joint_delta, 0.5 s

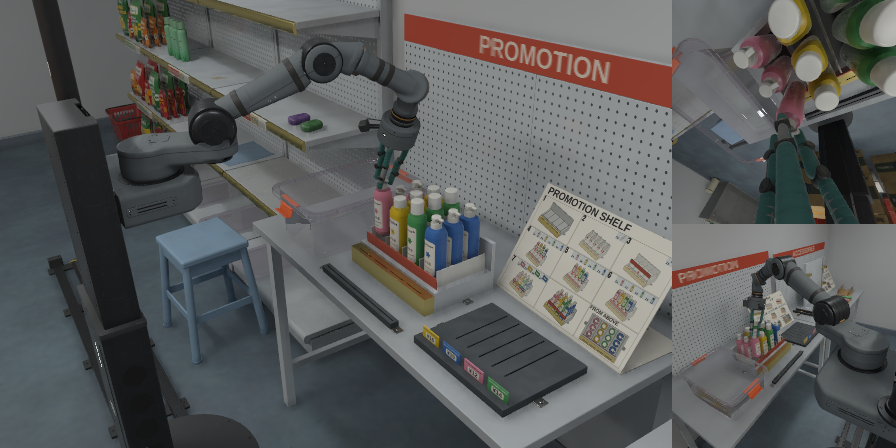R joints 26 -8 58 62 -4 85 -60, 643 -110 241, -5 37 -93, 14 -92 -38, 30. Torso joints 901. Base. Camera -271 -1465 944, 44 78 -45, 86 -51 -5

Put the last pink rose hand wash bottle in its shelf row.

R494503532461495516491471 B500500500
